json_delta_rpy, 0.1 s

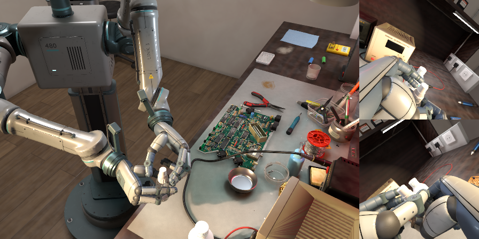R 612 319 112, 3 97 -22, 100 -3 0, 6, tips 15 36 121, 23 61 123, 5 54 121, -8 28 64, -17 31 56. L 610 300 154, 84 -41 -35, -44 -90 -1, 43, tips 15 -19 122, 24 -76 123, 7 -76 123, -9 -32 78, -18 -32 70. Camera 1054 306 694, -76 6 -65, 7 100 0

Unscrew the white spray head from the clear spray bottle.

{"right": {"grip": 0.00}, "left": {"position": {"x": 0.0, "y": 0.5, "z": 0.0}, "grip": 0.45}}
